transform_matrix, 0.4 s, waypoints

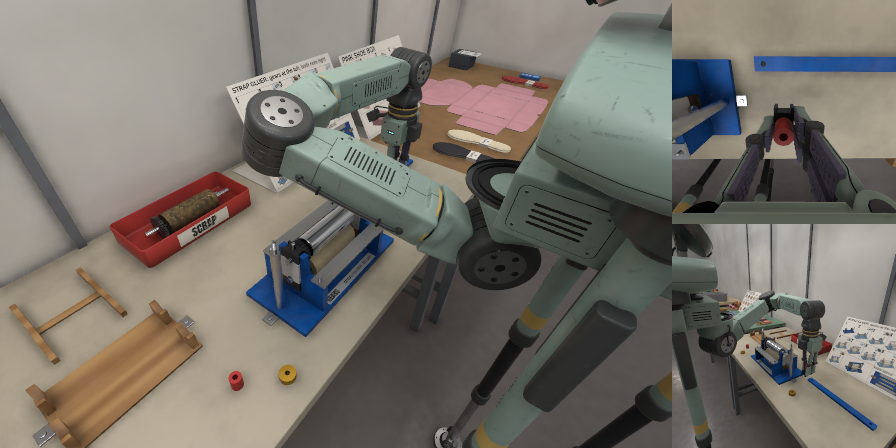R 514 -234 921, 0 -1 -100, -1 -100 1, 23. Base. Camera 195 463 1385, 44 -62 -65, -81 -59 3
matrix: 1.000 -0.012 0.004 0.514 -0.012 -1.000 -0.005 -0.234 0.004 0.005 -1.000 0.921; gripper: 0.023
base: 0.000 0.000 0.000

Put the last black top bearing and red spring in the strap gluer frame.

matrix: 1.000 -0.012 -0.001 0.519 -0.012 -1.000 0.004 -0.139 -0.001 -0.004 -1.000 1.025; gripper: 0.014
